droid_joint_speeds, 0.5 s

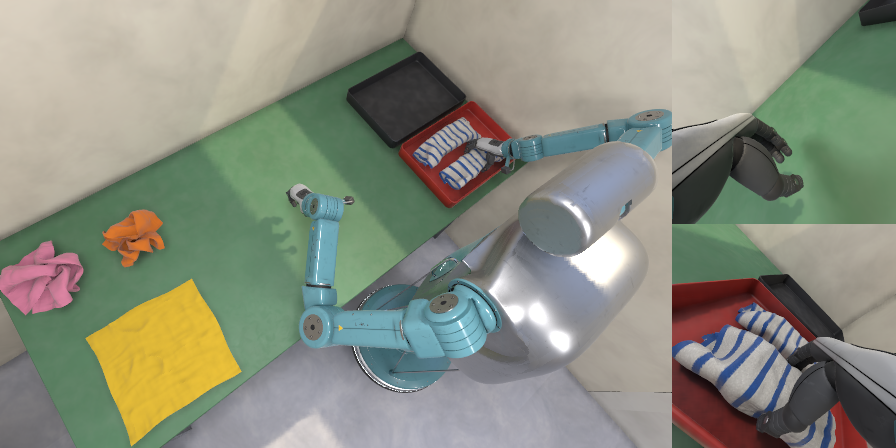R joints 20 92 -63 121 9 -29 82, 344 -417 846, 0 0 -100, 100 0 0, 67, tips 15 5 125, 20 86 125, 4 87 125. L joints 37 35 -39 104 23 -77 41, 532 217 902, 0 0 -100, -100 0 0, 30, tips 15 -24 124, 21 -69 126, 4 -70 125. Torso joints 347. Base. Camera 164 550 1939, 23 -34 -91, -62 -77 13

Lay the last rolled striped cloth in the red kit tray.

[0.02, -0.17, 0.03, -0.17, 0.11, 0.00, -0.18, 0.46, 0.000, 0.000, 0.000, 0.000, 0.000, 0.000, 0.000, 0.000, 0.000, 0.00, 0.00, 0.00, 0.00, 0.00, 0.00, 0.00, 0.69, 0.000, 0.000, 0.000, 0.000, 0.000, 0.000, 0.000, 0.000, 0.000, 0.000, 0.000, 0.000, 0.000]
